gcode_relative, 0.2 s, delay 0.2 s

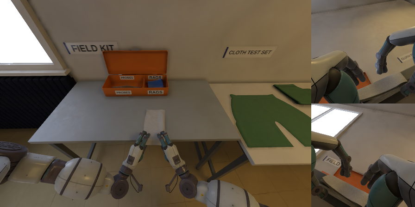R 512 -33 816, 84 41 -35, 31 16 94, 59, tips 22 18 153, 30 97 154, 6 98 154. L 514 57 817, 86 -39 -33, -30 13 -94, 59, tips 22 -19 154, 30 -97 155, 6 -98 155. Base. Head 0 45. Camera 196 0 1448, 71 0 -71, 0 -100 0

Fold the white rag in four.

T1 G91 G1 X-4.4 Y0.6 Z2.0 A-0.4 B1.0 C0.0 S45.1
T1 M100 (thumb) 0.0 3.4 0.0
T1 M100 (index) 0.0 -3.4 0.0
T1 M100 (middle) 0.0 -2.9 0.0
T2 G91 G1 X-4.3 Y0.2 Z2.1 A0.4 B0.6 C0.1 S45.2
T2 M100 (thumb) 0.1 -3.1 0.0
T2 M100 (index) 0.0 3.5 0.0
T2 M100 (middle) 0.0 2.9 0.0
